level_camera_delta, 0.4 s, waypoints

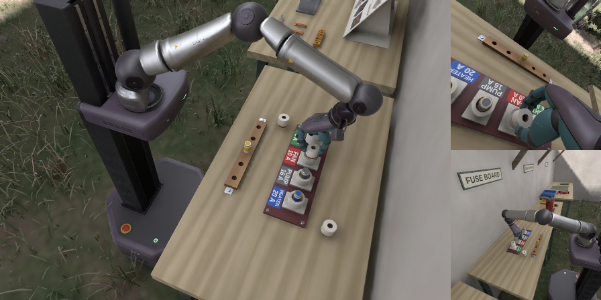R 262 774 602, 15 98 -9, -84 17 52, 29, tips 16 25 124, 24 68 125, 6 69 125, -10 43 56, -22 42 51. Base. Camera 848, 0 79 61, 100 0 0

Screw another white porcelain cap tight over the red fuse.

R500500501500477500502t500498500i500502500m500502500r500500500l501499501 B500500500
